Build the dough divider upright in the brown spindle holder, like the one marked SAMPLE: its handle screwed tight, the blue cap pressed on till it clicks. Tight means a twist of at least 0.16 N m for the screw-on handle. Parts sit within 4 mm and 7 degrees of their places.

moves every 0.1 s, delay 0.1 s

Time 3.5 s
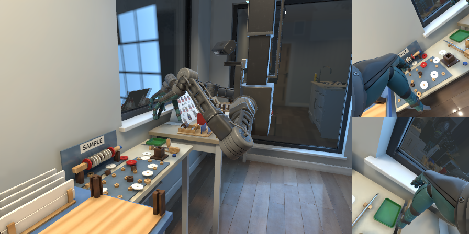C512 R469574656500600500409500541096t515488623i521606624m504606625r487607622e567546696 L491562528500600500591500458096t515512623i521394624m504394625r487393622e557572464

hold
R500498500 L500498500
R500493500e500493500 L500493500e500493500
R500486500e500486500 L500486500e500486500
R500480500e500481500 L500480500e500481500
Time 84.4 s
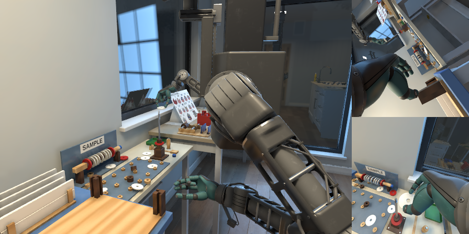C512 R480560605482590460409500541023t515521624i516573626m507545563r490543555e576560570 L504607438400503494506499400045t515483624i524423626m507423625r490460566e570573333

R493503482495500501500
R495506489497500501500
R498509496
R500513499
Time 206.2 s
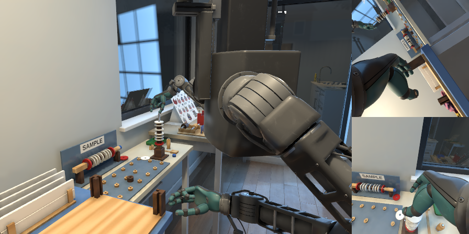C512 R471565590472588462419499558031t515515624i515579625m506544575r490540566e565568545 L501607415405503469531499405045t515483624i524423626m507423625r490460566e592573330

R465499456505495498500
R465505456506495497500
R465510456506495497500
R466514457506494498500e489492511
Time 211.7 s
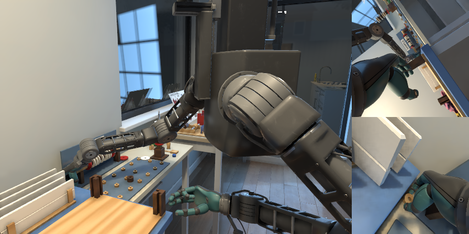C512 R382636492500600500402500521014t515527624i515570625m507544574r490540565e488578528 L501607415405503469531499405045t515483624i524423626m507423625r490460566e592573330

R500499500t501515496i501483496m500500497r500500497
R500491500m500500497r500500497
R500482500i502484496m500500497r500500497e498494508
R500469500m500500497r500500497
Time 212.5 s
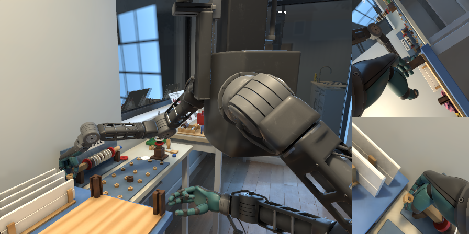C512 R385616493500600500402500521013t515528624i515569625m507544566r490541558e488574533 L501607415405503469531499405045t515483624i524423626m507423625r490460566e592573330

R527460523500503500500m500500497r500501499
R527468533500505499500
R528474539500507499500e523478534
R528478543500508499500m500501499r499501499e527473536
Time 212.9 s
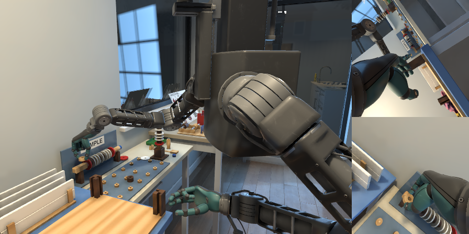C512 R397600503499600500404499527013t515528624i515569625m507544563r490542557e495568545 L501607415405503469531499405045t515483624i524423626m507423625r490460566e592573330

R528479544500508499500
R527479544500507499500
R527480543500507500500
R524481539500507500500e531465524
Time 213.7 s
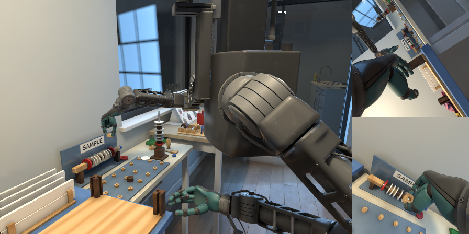C512 R420583538500600500412500547014t515528624i515569625m507545562r489543556e522548566 L501607415405502469531499405045t515483624i524423626m507423625r490460566e592573330

R527478545500507500500
R527478544501508500500
R527479544501508499500
R526479544500508499500e520503497
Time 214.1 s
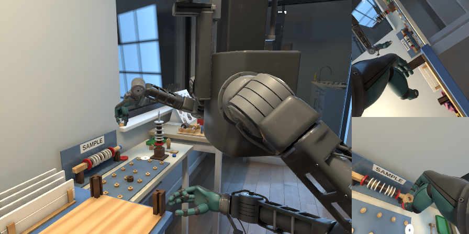C512 R432574557499600500418500557014t515528624i515569625m507545562r489543556e535557562 L501607415405503469531499405045t515483624i524423626m507423625r490460566e592573330

R526479544500508500500e519500498
R527479544501507500500e515502496
R528480543501508500500e511505495
R529480542500508500500e510504496
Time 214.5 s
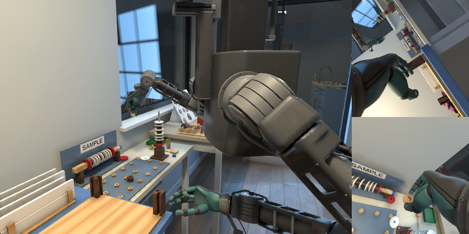C512 R445565575500600500424500565014t515528624i515569625m507545562r489543556e543559560 L501607415405503469531499405045t515483624i524423626m507423625r490460566e592573330

R532482541500509499500t503515496
R537485537500508499500
R542489532501507500500
R546495526501507500500
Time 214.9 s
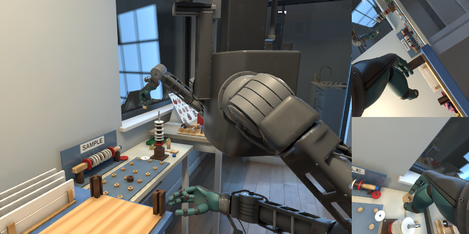C512 R460558592500600499433500574014t516528624i515569625m507545562r489543556e547561557 L501607415405503469531499405045t515483624i524423626m507423625r490460566e592573330

R549501520500507499500e524511485
R543506514500506499500e524510484
R533510510500505500500e519510485
R519509506500504500500
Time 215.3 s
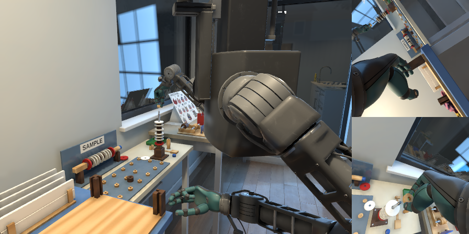C512 R480559599500600500440500580014t516528624i515569625m507545562r489543556e557567551 L501607415405503469531499405045t515483624i524423626m507423625r490460566e592573330

R508504502t500515496
hold
hold
hold
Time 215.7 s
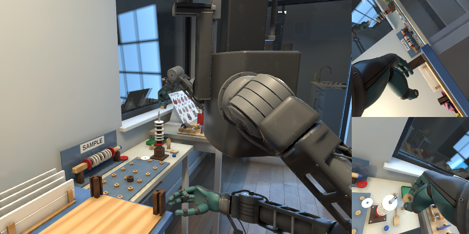C512 R483560600500600500442500582014t515528624i515569625m507545562r489543556e560569548 L501607415405503469531499405045t515483624i524423626m507423625r490460566e592573330

R491501494501500499500
R484503488502500499500
R485504488
R490505491501500500500
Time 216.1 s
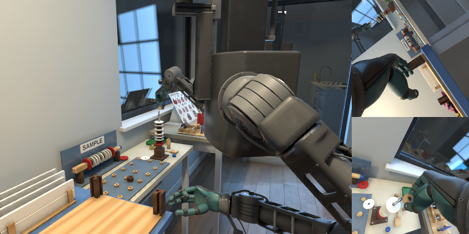C512 R479561597501600502442499582014t515528624i515569625m507545562r489543556e559568549 L501607415405503469531499405045t515483624i524423626m507423625r490460566e592573330

R495507495
R498510498
R500511500499500501500
R500511501498500503500
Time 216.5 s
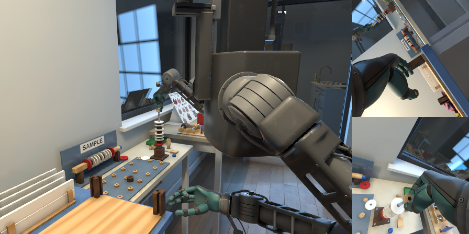C512 R477565595501600502442499582014t515528624i515569625m507545562r489543556e559569548 L501607415405503469531499405045t515483624i524423626m507423625r490460566e592573330

R501512502495500507500
R503514502493500510500
R503521501494500508500
R501527500496499504500
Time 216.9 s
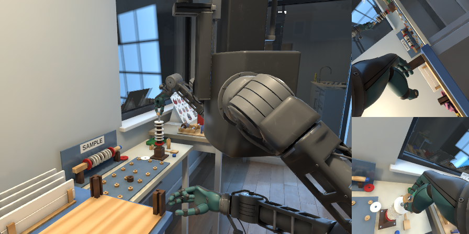C512 R477570596490599495443498582014t515528624i515569625m507545562r489543556e560574542 L501607415405503469531499405045t515483624i524423626m507423625r490460566e592573330

R500523500
R500515501500500501500
R500507501
hold
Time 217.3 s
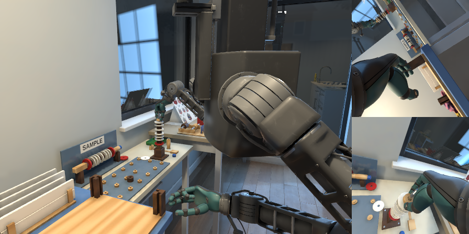C512 R477579596487599493442499581014t515528624i515569625m507545562r489543556e561578537 L501607415405503469531499405045t515483624i524423626m507423625r490460566e592573330

hold
Rt501511497i501488497
Rt500504499i500496499
Rt500499500i500501500
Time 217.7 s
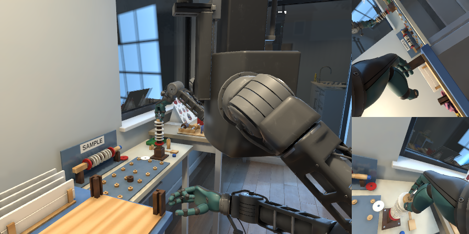C512 R477579596487599493442499581014t515527624i515569625m507545562r489543556e561579536 L501607415405503469531499405045t515483624i524423626m507423625r490460566e592573330

R501498501t500497500i500503500
R506492504t500495500i500505500
R510483508t500484500i500514500m500499505r500498504e503491507
R509473512t500487500i500510500m500498507r501497506
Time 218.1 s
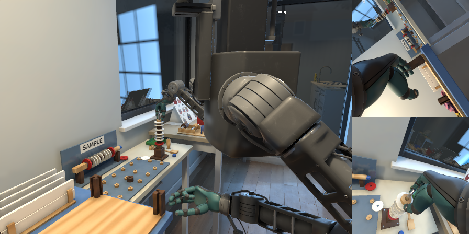C512 R479577597487599493442499581021t515523624i515573625m507545562r489543556e562578537 L501607415405503469531499405045t515483624i524423626m507423625r490460566e592573330

R502467512m500499508r501497507
R483466503t500498500m500500506r500500506
R466470492500501500500m499500505
R460482485500506501500
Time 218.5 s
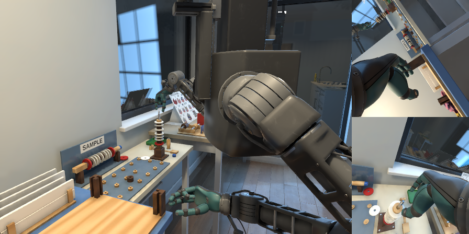C512 R476563599487599493442499582036t515512625i515582625m507544572r490540564e558572545 L501607415405503469531499405045t515483624i524423626m507423625r490460566e592573330

R462495482500511502500m500500502r500500501
R465507480500515504500
R466515479500517505500e488499505
R467519479499518504500
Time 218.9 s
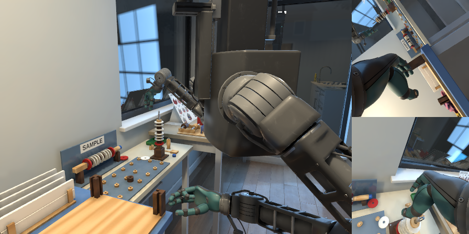C512 R459562592482598495458497591036t515512625i515582625m506543574r490540566e549569551 L501607415405503469531499405045t515483624i524423626m507423625r490460566e592573330

R470521479499518504500
R475524481500518505500
R480528484500518505500
R487530488499518505500
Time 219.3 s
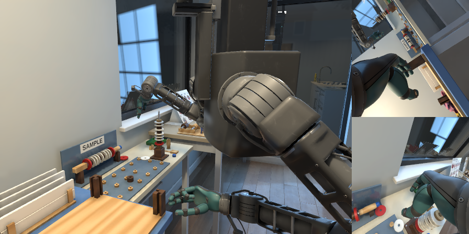C512 R446572584476597501484495599036t515512625i515582625m506543574r490540566e543569553 L501607415405503469531499405045t515483624i524423626m507423625r490460566e592573330

R493532491499518504500e495509493
R500536493500518504500e500510490
R505539495500518504500e504514487
R509541497499518505500e506516484
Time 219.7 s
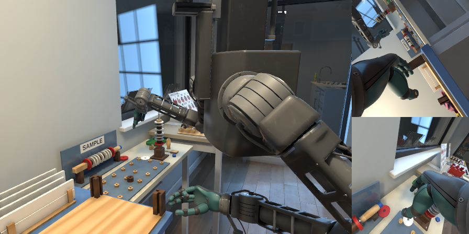C512 R444586581471595508511495599036t515512625i515582625m506543574r490540566e541573550 L501607415405503469531499405045t515483624i524423626m507423625r490460566e592573330

R510541498499518505500e506516482
R511542499500517504500e505516481
R511542499500517504500e504516481
R512542501499516504500e504515482
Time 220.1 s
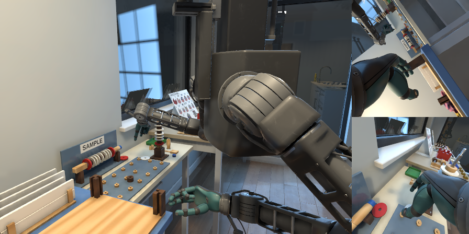C512 R448604580467593516537497593036t515512625i515582625m506543574r490540566e543580542 L501607415405503469531499405045t515483624i524423626m507423625r490460566e592573330

R513541503499513503500e505512483
R512534506500508501500e508507488
R510525506e509502493
R506513505
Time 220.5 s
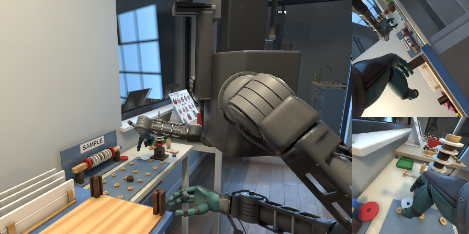C512 R453620582467592520552500586036t515512625i515582625m506543574r490540566e545585536 L501607415405503469531499405045t515483624i524423626m507423625r490460566e592573330

R502504502
hold
hold
R502510503
R504521507500500501500
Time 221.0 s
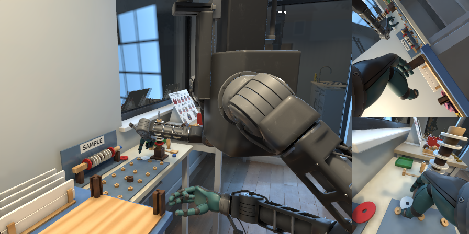C512 R454622583467592520552499586036t515512625i515582625m506543574r490540566e547585535 L501607415405503469531499405045t515483624i524423626m507423625r490460566e592573330

R504525507
R503523505
R501517503e501500500
R500512501
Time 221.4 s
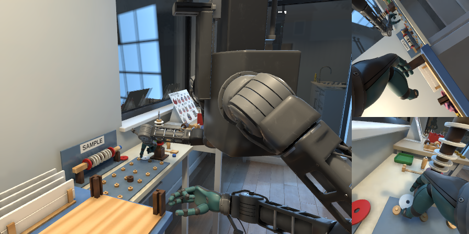C512 R456632585467592520552500586036t515512625i515582625m506543574r490540566e548586533 L501607415405503469531499405045t515483624i524423626m507423625r490460566e592573330

R500506501
hold
hold
Rt500505500i500495500
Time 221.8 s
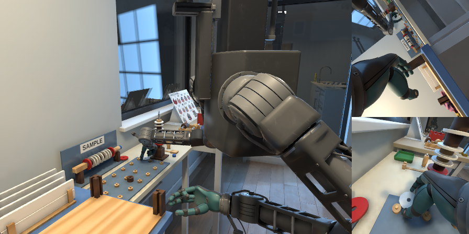C512 R456635585466592520552500586036t515512625i515582625m506543574r490540566e548586533 L501607415405503469531499405045t515483624i524423626m507423625r490460566e592573330

hold
Ri500495500
Rt500501500i500499500
Rt500507499i501493499m500500499r500500499
Rm500500497r500500498
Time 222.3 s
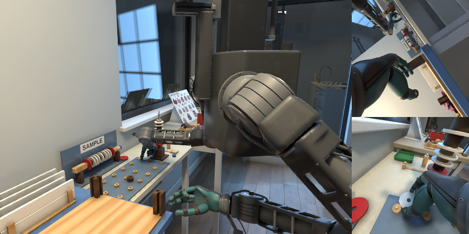C512 R456635586466592521552500586031t515515625i515578626m506543574r490540566e548586533 L501607415405503469531499405045t515483624i524423626m507423625r490460566e592573330

Rt500508499i500492499r500500497
Rt500507499i500493499m500500497
Rt500507499i501493499m500500497r500501498
Rt500508499i501492499r500501498
Rt500509499i501491499m500500498r500501498
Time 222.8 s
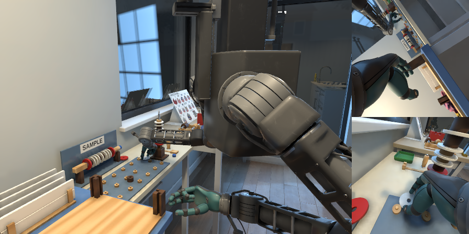C512 R456635586466592521552500586023t516520624i515573625m506544570r490541562e548586533 L501607415405503469531499405045t515483624i524423626m507423625r490460566e592573330

Rt500510498i501489498m500500498r500500498
Rt500511498i501488498r500500498
hold
Rt500513497i501486497m500501498r500501498
Rt500514497i501485497
Rt501516496i502484496m500501498
Rt501517496i502483496m500500498r500500499
Rt501518496i502481496
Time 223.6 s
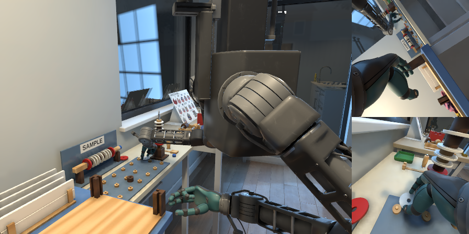C512 R456635586466592521552500586023t516521624i515573625m507545565r490542558e548586533 L501607415405503469531499405045t515483624i524423626m507423625r490460566e592573330

R500500499
R500494498t501519496i502481495m500500499r500501499
R499484496t501516497i502484496
R497470493500499500500t500509498i501491498m500501499r500501498
R496459490500498500500t500506499i501493499r500500499e499495508
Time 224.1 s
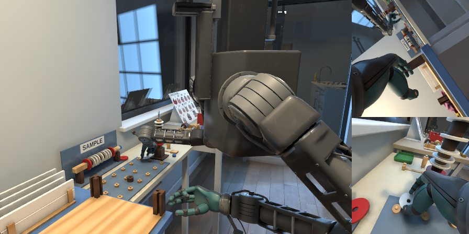C512 R456632585466592520552500586022t515521624i515572625m507545564r490543557e548586533 L501607415405503469531499405045t515483624i524423626m507423625r490460566e592573330

R497451492500493500500e504490513
R498448495500488500500t501509498i501491498e509487514
R500447497500486499500t501511498i501489498e509486514
R500447498499486499500t501509498i501491498e507486514
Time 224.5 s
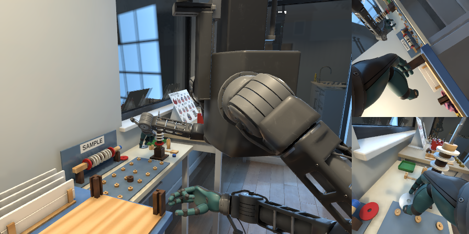C512 R454612581464592517543500590023t515520624i516572625m507545563r490543556e550582537 L501607415405503469531499405045t515483624i524423626m507423625r490460566e592573330

R499447498500486500500t500507499i500494499e504487514
R500447498500486500500e502488513
R500447498500486500500e498489513
R500447499500486500500e495489513
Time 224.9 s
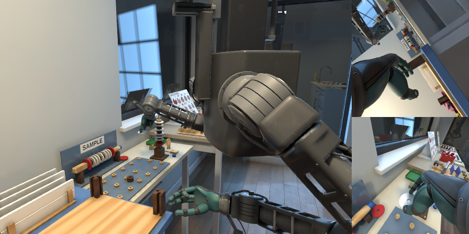C512 R454589580462592509523500597023t515520624i515572625m507545563r490543556e552577543 L501607415405502469531499405045t515483624i524423626m507423625r490460566e592573330

R503447502500485500500e495490512
R508450505500484500500e497491509
R514462510500483500500
R520474516500482500500
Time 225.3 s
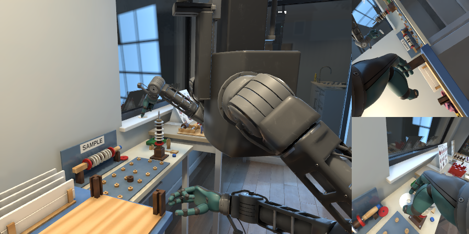C512 R456566581461592501501500600023t515520624i515572625m507545563r490543556e551572548 L501607415405503469531499405045t515483624i524423626m507423625r490460566e592573330

R526485521500482500500
R529492524500482500500
R532497526500482500500t500509498i501491498
R533500527500482500500t501511498i502489498
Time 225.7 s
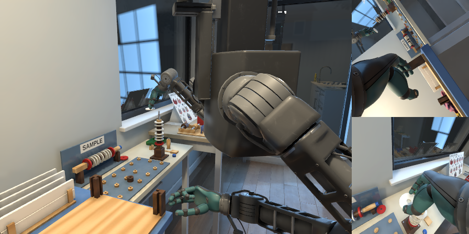C512 R467558588462592490474500596023t515520624i515572625m507545563r490543556e556574545 L501607415405503469531499405045t515483624i524423626m507423625r490460566e592573330

R533503527500482500500t501514497i502487497e514499494
R531505526500483500500t501516497i501485496
R524506521500487500500t501518496i501483495
R516505514501491500500t502519496i502482495
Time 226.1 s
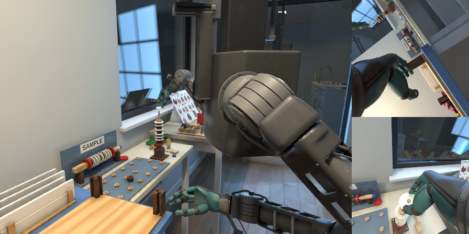C512 R481559599466592480449500586023t515520624i516572625m507545563r490543556e561574542 L501607415405503469531499405045t515483624i524423626m507423625r490460566e592573330

R508503507501495500500
Rt501516496i502485496
Rt500509498i500492498m500500499
R500500500t500507499i500494499
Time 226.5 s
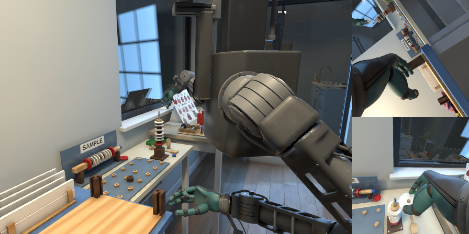C512 R486560602468592478442499581023t515520624i516572625m507545563r490543556e562573542 L501607415405503469531499405045t515483624i524423626m507423625r490460566e592573330

R499500499
R492501494499500500500
R484501489498500501500
R480501487498500501500
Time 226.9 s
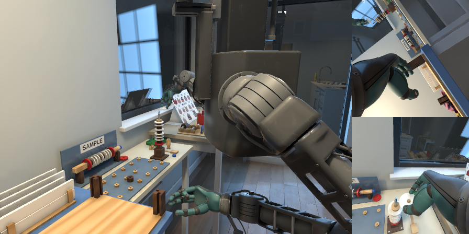C512 R484561601468592477442500581023t515520624i515572625m507545562r490543556e562574542 L501607415405503469531499405045t515483624i524423626m507423625r490460566e592573330

R482503488498500501500
R489505492
R496508496
R499511499
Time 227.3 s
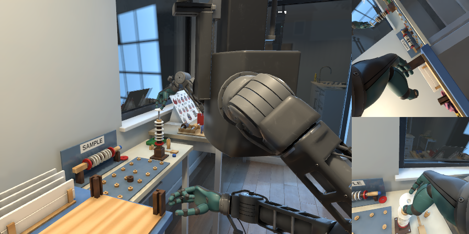C512 R477562597466591475442501581023t515520624i515572625m507545562r490543556e559575542 L501607415405503469531499405045t515483624i524423626m507423625r490460566e592573330

R499515500
R500521500
R500526500
R501523500
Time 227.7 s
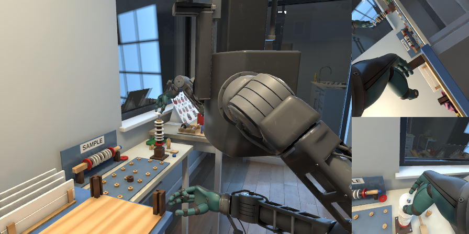C512 R477568597466591475442501581023t515520624i515572625m507545562r490543556e560577538 L501607415405503469531499405045t515483624i524423626m507423625r490460566e592573330

R500515500
R500507501
hold
hold
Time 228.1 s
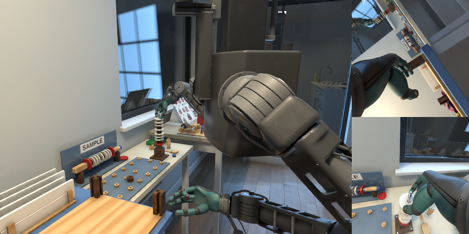C512 R477575597466591475442501581023t515520624i515572625m507545562r490543556e561580535 L501607415405503469531499405045t515483624i524423626m507423625r490460566e592573330

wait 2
Rt501506499i501495499m500499502r500500501
Rt500501500i500499500m500499505r500498504
Rt500496500i500504500m500499507r500498508
R501498500t500495500i500506500m500498508r500500507
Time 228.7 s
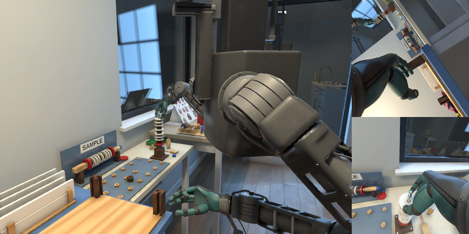C512 R477575597466591475442501581023t515520624i516572625m507544564r490543557e561580535 L501607415405503469531499405045t515483624i524423626m507423625r490460566e592573330

R505491504t500495500i500506500m500499507r500499506
R511483508m500500505
R517473511500498500500
R518464509500495500500
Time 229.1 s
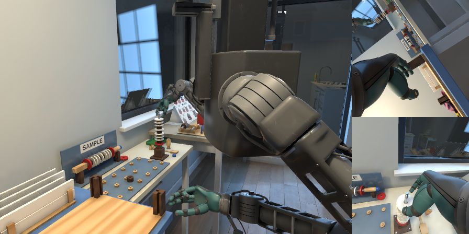C512 R479572598466591475442501581030t515515624i515578625m507543573r490541565e561578536 L501607415405503469531499405045t515483624i524423626m507423625r490460566e592573330

R508459497500491500500e499481521
R495461482500487500500
R486481469500485500500
R481504461500485500500
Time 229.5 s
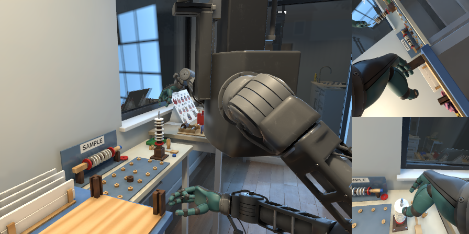C512 R483556597469591471432501573031t515515624i515579625m507544574r490540566e561571545 L501607415405503469531499405045t515483624i524423626m507423625r490460566e592573330

R481522459499485500500
R481530461499485500500
R482535463500486500500
R482536464500487501500
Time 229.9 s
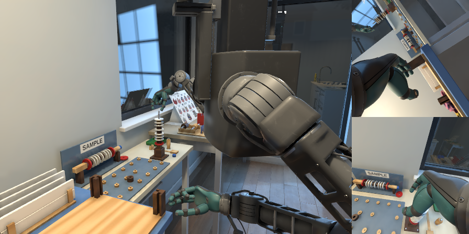C512 R475562580477591465417501556031t515515624i515579625m507544574r490540566e560575541 L501607415405503469531499405045t515483624i524423626m507423625r490460566e592573330

R483537464499488500500
R483537464499488500500
R483537465500488500500
R483537465500488500500
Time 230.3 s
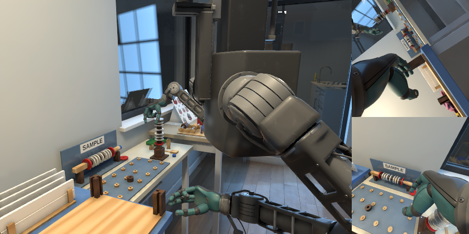C512 R467578564484590461408501540031t515515624i515579625m507544574r490540566e561581533 L501607415405503469531499405045t515483624i524423626m507423625r490460566e592573330

R483537464500488501500
R483537465500488501500
R484537465500488500500
R483536465500489500500
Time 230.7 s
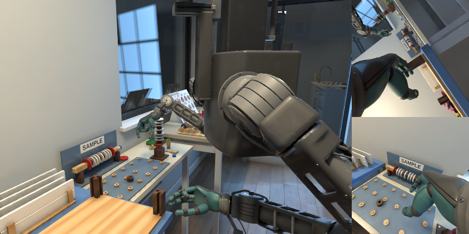C512 R459594549491590458403500522031t515515624i515579625m507544574r490540566e561585527 L501607415405503469531499405045t515483624i524423626m507423625r490460566e592573330

R483536464500489500500
R483537464500488500500
R483536465500488500500
R484534467500489501500
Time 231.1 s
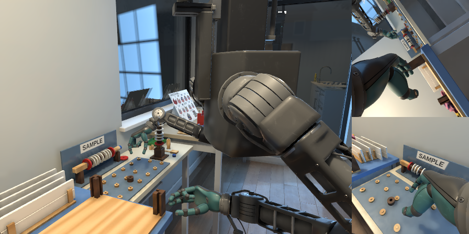C512 R452610533499590457400501505031t515515624i515579625m507544574r490540566e558588525 L501607415405503469531499405045t515483624i524423626m507423625r490460566e592573330

R487528473500491501500
R491520481500494500500
R496510490500497500500
R499503497
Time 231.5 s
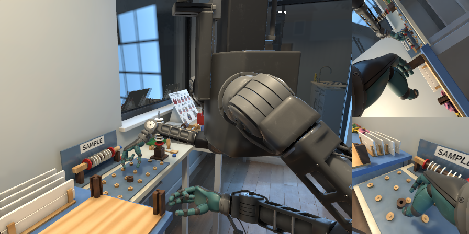C512 R446622522504590458400500491031t515515624i515579625m507544574r490540566e553590523 L501607415405503469531499405045t515483624i524423626m507423625r490460566e592573330

hold
hold
R500509495
R500518489
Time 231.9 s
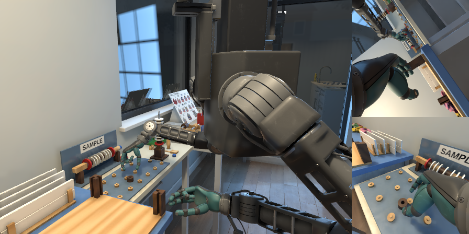C512 R446623521504590458400500490031t515515624i515579625m507544574r490540566e553590523 L501607415405503469531499405045t515483624i524423626m507423625r490460566e592573330

R501521488
R501520491
R500516496
R500512499
